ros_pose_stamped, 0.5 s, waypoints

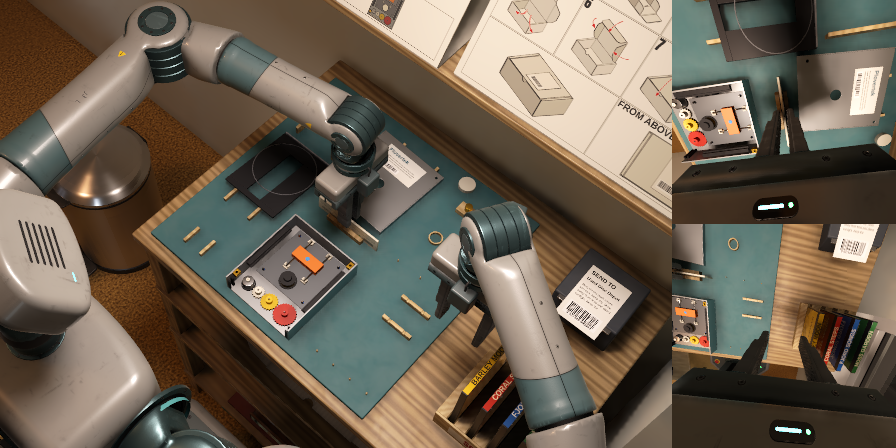R 499 -331 186, 0 0 -100, 1 -100 0, 56. L 589 -40 54, 1 0 -100, 100 0 1, 13. Base. Camera -27 -510 1331, 40 32 -86, 67 -74 3
right_pose: {position: {x: 0.4992, y: -0.3307, z: 0.1857}, orientation: {x: -1.000, y: -0.004, z: 0.001, w: 0.002}}
right_gripper: {position: 0.0564}
left_pose: {position: {x: 0.5892, y: -0.0397, z: 0.0537}, orientation: {x: 0.708, y: 0.706, z: 0.003, w: 0.003}}
left_gripper: {position: 0.0126}
base: {forward: 0.0000, left: 0.0000, turn_left: 0.000}

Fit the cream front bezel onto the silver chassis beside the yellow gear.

right_pose: {position: {x: 0.4985, y: -0.3299, z: 0.1849}, orientation: {x: -1.000, y: -0.004, z: 0.001, w: 0.002}}
left_pose: {position: {x: 0.5892, y: -0.0397, z: 0.0417}, orientation: {x: 0.706, y: 0.709, z: 0.000, w: -0.002}}
base: {forward: 0.0000, left: 0.0002, turn_left: 0.001}
